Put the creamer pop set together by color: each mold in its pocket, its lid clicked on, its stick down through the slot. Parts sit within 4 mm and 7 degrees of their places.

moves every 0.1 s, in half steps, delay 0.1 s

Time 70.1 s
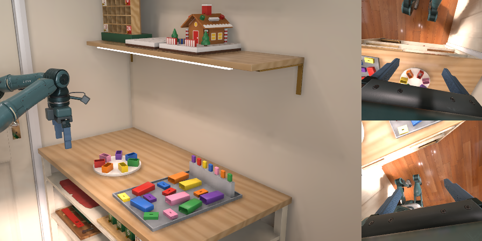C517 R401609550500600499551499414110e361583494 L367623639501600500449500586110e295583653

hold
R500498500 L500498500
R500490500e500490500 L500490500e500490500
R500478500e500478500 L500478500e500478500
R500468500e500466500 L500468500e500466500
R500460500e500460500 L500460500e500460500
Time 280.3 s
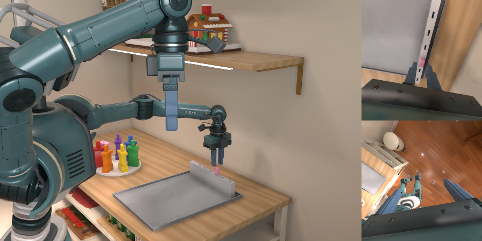C517 R495553424499600499501499400110e433527396 L537655613501600500583499555024e462594610

L500508502
L500520502500498500500
L500532502
L500538500
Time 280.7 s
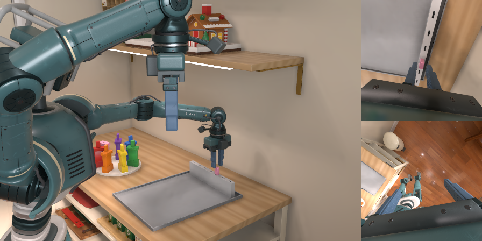C517 R495553424499600500501500400110e433527396 L537659613501600500583499556024e462595610

L500534500
L502522500
L500510500
hold
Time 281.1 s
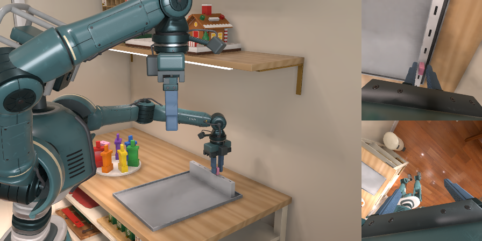C517 R495553424499600500501500400110e433527396 L537664613501600500583499556024e463598609

hold
hold
L500500500500500500476
hold
hold
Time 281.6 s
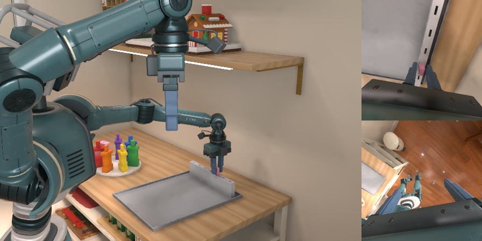C517 R495553424499600500501500400110e433527396 L537664613501600500583499556017e462598609

hold
hold
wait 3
L500496500
L502476500
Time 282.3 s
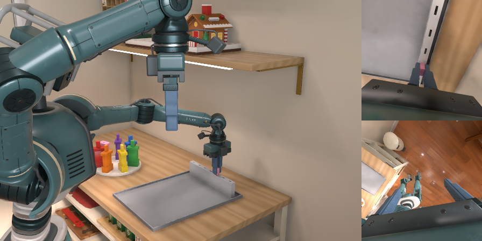C517 R495553424499600500501500400110e433527396 L537664613501600500583499556011e462597609

L502448500
L500410500
L494388502
L460402523500498502500
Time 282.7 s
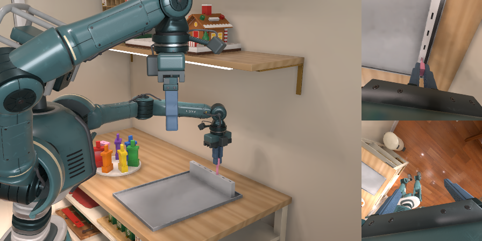C517 R495553424499600499501500400110e433527396 L537647614501600500583499556011e461591611

L419434546500494502500
L394460560500492500500
L386470563500490500500
L386474563500490502500
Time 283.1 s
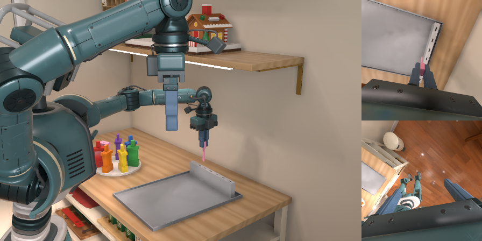C517 R495553424499600499501500400110e433527396 L520637623502600500580499559011e448588620

L385476565500492502500
L385478565498492502500
L385478565498490502500
L386480563500490502500
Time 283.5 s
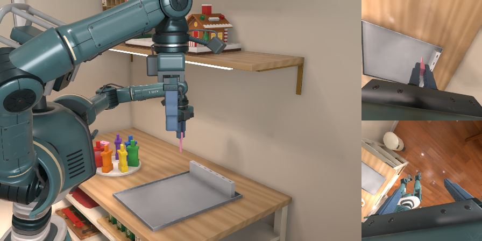C517 R495553424499600500501500400110e433527396 L496632636501600500576500565011e424588628

L386482563500492500500
L385486565500492500500
L385488565500492500500
Re500498500 L385488565500492502500e417510486
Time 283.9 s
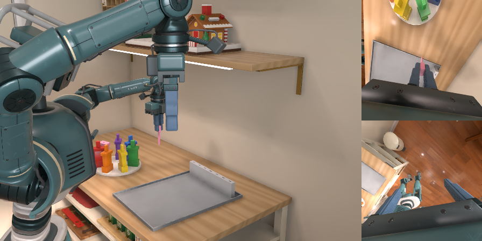C517 R495553424499600500501500400110e433527396 L469629651501600500572499570011e398589629

L386488563500492502500e427512484
L386494563500492500500e428500481
Re500498498 L385498565500492500500e430478477
L385498565500492500500e436472475
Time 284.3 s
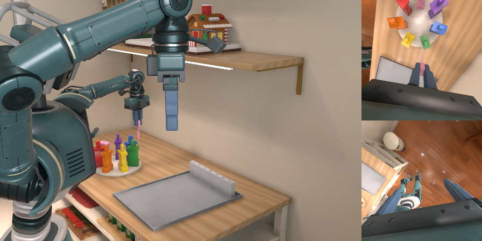C517 R495553424499600499501499400110e432526396 L445628665501600499567500574011e383588625

L385498565500492500500e448484478
L386504563500492500500e458494479
L386514563500490502500e471500486
L392526560502492502500
